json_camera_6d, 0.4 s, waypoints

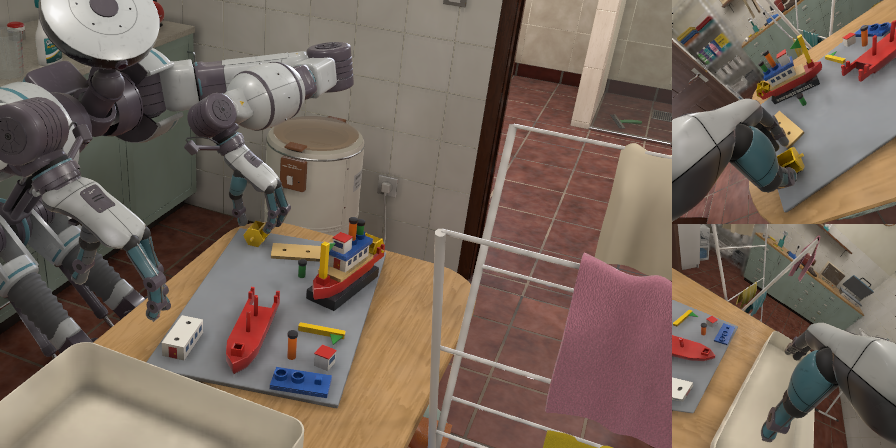R -312 91 1106, -7 88 48, 90 26 -36, 119, tips 21 -14 152, 30 130 154, 6 130 155. L -179 -6 1720, -6 88 47, -95 -20 26, 42, tips 21 -27 153, 30 -89 155, 6 -90 154. Camera 891, 7 -88 -48
{"right": {"position": [-0.312, 0.091, 1.106], "rotation": [0.437, -0.402, 0.804, 0.897, 0.262, -0.357], "gripper": 0.119, "thumb": [0.021, -0.014, 0.152], "index": [0.030, 0.130, 0.154], "middle": [0.006, 0.130, 0.155]}, "left": {"position": [-0.179, -0.006, 1.720], "rotation": [-0.319, 0.429, -0.845, -0.946, -0.201, 0.255], "gripper": 0.042, "thumb": [0.021, -0.027, 0.153], "index": [0.030, -0.089, 0.155], "middle": [0.006, -0.090, 0.154]}}

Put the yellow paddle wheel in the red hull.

{"right": {"position": [-0.312, 0.091, 1.107], "rotation": [0.437, -0.402, 0.804, 0.897, 0.262, -0.357], "gripper": 0.119, "thumb": [0.021, -0.014, 0.152], "index": [0.030, 0.130, 0.154], "middle": [0.006, 0.130, 0.155]}, "left": {"position": [-0.180, 0.002, 1.725], "rotation": [-0.320, 0.429, -0.845, -0.946, -0.202, 0.256], "gripper": 0.042, "thumb": [0.021, -0.027, 0.153], "index": [0.030, -0.089, 0.155], "middle": [0.006, -0.090, 0.154]}}
